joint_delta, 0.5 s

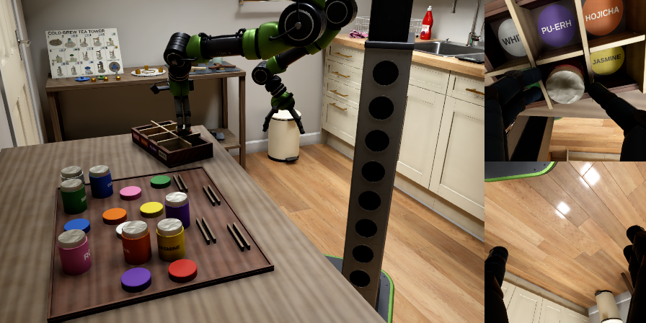R joints 3 -9 66 -9 -97 3, 247 -268 770, -2 -16 -99, 100 -1 -2, 126, tips 0 -75 146, 12 74 147, -12 74 147. L joints 1 -6 89 34 -64 115, 449 179 904, -3 4 -100, 58 -81 -5, 50, tips 0 34 145, 12 -33 146, -12 -34 146. Torso joints 845. Base. Camera -155 1281 1308, 32 -86 -39, -94 -35 0

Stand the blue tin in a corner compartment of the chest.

R500500499500500500500i500500500m500500500 L693536554521350435503t500502500i500499500 B500500500
